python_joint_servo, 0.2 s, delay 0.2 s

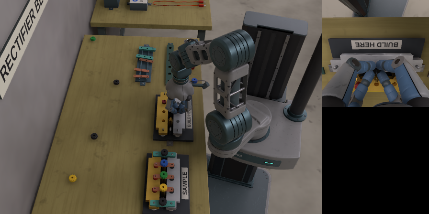R joints 28 102 3 135 0 42 -100, 32 -283 60, 0 0 -100, 87 -50 0, 12, tips 0 -12 157, 15 0 157, 0 19 157, -15 0 157. Torso joints 587. Base. Camera 959 -83 1122, -64 -19 -75, -30 96 1
arm.servo_j([0.490, 1.785, 0.051, 2.353, 0.000, 0.734, -1.749])
arm.gripper.move(0.012)
arm.move_thumb(0.000, -0.012, 0.157)
arm.move_index(0.015, 0.000, 0.157)
arm.move_middle(0.000, 0.019, 0.157)
arm.move_ring(-0.015, 0.000, 0.157)
torso.move(0.587)
base.move(0.000, 0.000, 0.000)

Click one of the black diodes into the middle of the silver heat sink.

arm.servo_j([0.489, 1.783, 0.046, 2.353, 0.002, 0.741, -1.748])
arm.gripper.move(0.017)
arm.move_thumb(0.000, -0.015, 0.158)
arm.move_index(0.019, 0.000, 0.157)
arm.move_middle(0.000, 0.022, 0.158)
arm.move_ring(-0.018, 0.000, 0.157)
